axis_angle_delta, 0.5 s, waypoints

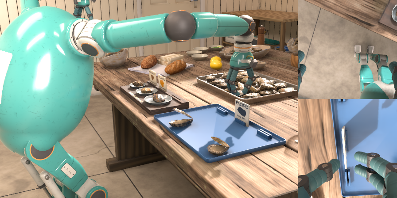R 457 -566 131, -1 1 -100, -93 36 1, 21, tips 0 -20 146, 12 19 147, -12 19 146. L 355 280 330, 0 0 -100, 0 -100 0, 126, tips 0 75 145, 12 -74 147, -12 -74 147. Base. Camera -635 -1291 531, 63 71 -31, 74 -67 -4

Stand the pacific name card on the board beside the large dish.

right position: -0.1 -1.7 -1.3; rotation: -0.99 -0.14 0.07 0.6; gripper: 2.1; thumb: 0.0 0.0 0.0; index: 0.0 0.0 0.0; middle: 0.0 0.0 0.0
left position: 0.0 0.0 0.0
base: 0.0 0.0 0.0
